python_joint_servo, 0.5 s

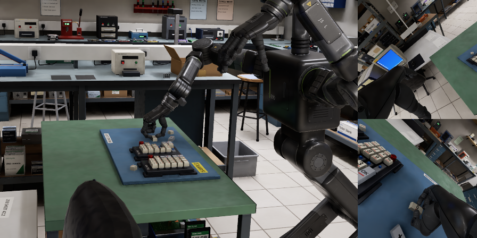R joints 105 61 -123 118 43 -52 78, 477 -263 16, 0 0 -100, 100 1 0, 5, tips 17 32 106, 18 60 108, 6 43 72, -10 40 65, -21 39 58. L joints 124 72 -68 91 88 -105 18, 419 442 412, 0 0 -100, -100 0 0, 96, tips 15 12 123, 21 -106 124, 4 -106 125, -13 -107 122, -28 -104 102. Torso joints 253. Base. Camera 909 1575 589, -27 -93 -25, -96 27 4
right.servo_j([1.840, 1.061, -2.155, 2.063, 0.755, -0.902, 1.362])
right.gripper.move(0.005)
right.move_thumb(0.017, 0.032, 0.106)
right.move_index(0.018, 0.060, 0.108)
right.move_middle(0.006, 0.043, 0.072)
right.move_ring(-0.010, 0.040, 0.065)
right.move_little(-0.021, 0.039, 0.058)
left.servo_j([2.156, 1.251, -1.184, 1.580, 1.530, -1.831, 0.316])
left.gripper.move(0.096)
left.move_thumb(0.015, 0.012, 0.123)
left.move_index(0.021, -0.106, 0.124)
left.move_middle(0.004, -0.106, 0.125)
left.move_ring(-0.013, -0.107, 0.122)
left.move_little(-0.028, -0.104, 0.102)
torso.move(0.253)
base.move(0.000, 0.000, 0.000)

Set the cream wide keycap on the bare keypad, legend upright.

right.servo_j([1.866, 1.043, -2.132, 2.095, 0.791, -0.951, 1.370])
right.gripper.move(0.000)
right.move_thumb(0.018, 0.038, 0.104)
right.move_index(0.019, 0.053, 0.105)
right.move_middle(0.006, 0.043, 0.067)
right.move_ring(-0.010, 0.040, 0.059)
right.move_little(-0.020, 0.039, 0.054)
